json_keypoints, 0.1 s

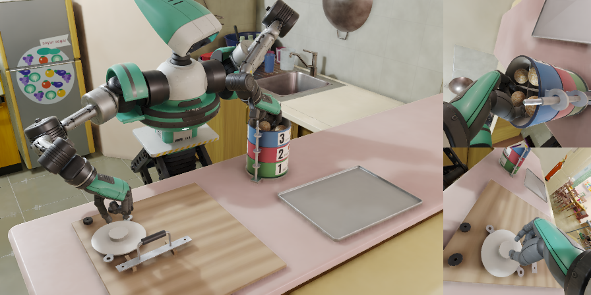R 494 -410 80, -1 1 -100, 21 98 1, 12, tips 15 27 125, 15 66 125, 6 43 74, -10 40 66, -22 39 60. L 361 135 138, -41 15 -90, -31 -95 -2, 22, tips 14 -20 124, 14 -72 125, 6 -43 70, -10 -41 63, -22 -40 57. Base. Camera 1362 -645 701, -76 47 -45, 53 85 -1
{"right": {"points": [495.0, -410.8, 199.8, 490.8, -425.7, 79.7, 497.7, -394.1, 79.9], "thumb": [15.2, 27.3, 124.5], "index": [15.3, 66.0, 125.1], "middle": [6.1, 43.3, 74.1], "ring": [-10.1, 39.9, 66.0], "little": [-21.6, 39.0, 59.8]}, "left": {"points": [411.0, 116.9, 245.7, 354.9, 114.7, 137.5, 368.0, 154.9, 138.2], "thumb": [13.7, -20.3, 124.1], "index": [14.3, -72.2, 124.8], "middle": [6.4, -43.1, 70.5], "ring": [-10.0, -40.5, 62.7], "little": [-21.7, -40.0, 57.0]}, "base": [0.0, 0.0, 0.000]}

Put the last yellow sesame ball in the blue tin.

{"right": {"points": [495.3, -410.8, 199.7, 491.1, -425.7, 79.6, 497.9, -394.0, 79.8], "index": [15.1, 66.1, 125.0], "middle": [6.0, 43.4, 74.7], "ring": [-10.2, 40.0, 66.5], "little": [-21.1, 39.0, 60.2]}, "left": {"points": [411.4, 116.8, 249.8, 354.7, 113.2, 141.7, 368.8, 156.2, 142.4], "thumb": [14.7, -18.4, 124.2], "index": [14.3, -75.2, 125.3], "middle": [6.3, -43.2, 70.5], "ring": [-10.1, -40.5, 62.5], "little": [-21.5, -40.1, 57.1]}, "base": [0.1, -0.1, 0.000]}
